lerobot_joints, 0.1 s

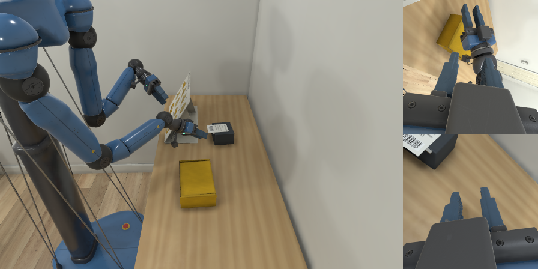R joints -46 15 84 -27 -51 -3, 561 165 156, 76 27 -59, 60 -63 48, 30. L joints 50 -11 139 63 -110 25, 376 275 298, 64 -55 -54, 31 -46 83, 36. Torso joints 753. Base. Camera 525 -872 903, 3 81 -58, 100 -3 0
{"right_j1.pos": -45.8, "right_j2.pos": 14.7, "right_j3.pos": 84.2, "right_j4.pos": -27.2, "right_j5.pos": -51.5, "right_j6.pos": -2.9, "right_grip.pos": 32, "left_j1.pos": 49.8, "left_j2.pos": -11.4, "left_j3.pos": 139.1, "left_j4.pos": 63.3, "left_j5.pos": -109.7, "left_j6.pos": 24.7, "left_grip.pos": 39, "t1.pos": 753.2, "forward.pos": 0.0, "left.pos": 0.0, "turn_left.pos": 0.0}

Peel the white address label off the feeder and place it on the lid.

{"right_j1.pos": -46.5, "right_j2.pos": 16.2, "right_j3.pos": 80.1, "right_j4.pos": -27.1, "right_j5.pos": -43.2, "right_j6.pos": -15.6, "right_grip.pos": 32, "left_j1.pos": 49.8, "left_j2.pos": -11.5, "left_j3.pos": 139.1, "left_j4.pos": 63.3, "left_j5.pos": -109.7, "left_j6.pos": 24.7, "left_grip.pos": 39, "t1.pos": 753.2, "forward.pos": 0.0, "left.pos": 0.1, "turn_left.pos": 0.0}
